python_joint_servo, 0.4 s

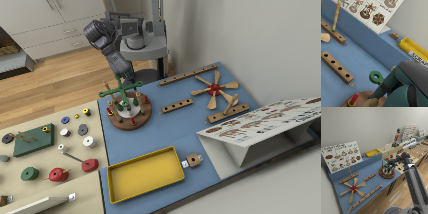R joints 13 118 17 32 -95 -30, 545 5 1010, -11 18 -98, 86 51 0, 0, tips 15 32 122, 16 61 122, 7 32 76, -8 29 69, -16 30 59. Torso joints 470. Base. Camera 1079 142 1549, -53 0 -85, 7 100 -5
arm.servo_j([0.228, 2.057, 0.017, 0.563, -1.652, -0.524])
arm.gripper.move(0.000)
arm.move_thumb(0.015, 0.032, 0.122)
arm.move_index(0.016, 0.061, 0.122)
arm.move_middle(0.007, 0.032, 0.076)
arm.move_ring(-0.008, 0.029, 0.069)
arm.move_little(-0.016, 0.030, 0.059)
torso.move(0.470)
base.move(0.000, 0.000, 0.000)

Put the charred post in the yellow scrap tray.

arm.servo_j([0.223, 2.112, 0.032, 0.565, -1.696, -0.491])
arm.move_thumb(0.016, 0.043, 0.118)
arm.move_index(0.018, 0.050, 0.119)
arm.move_middle(0.007, 0.032, 0.070)
arm.move_ring(-0.008, 0.029, 0.065)
arm.move_little(-0.016, 0.031, 0.057)
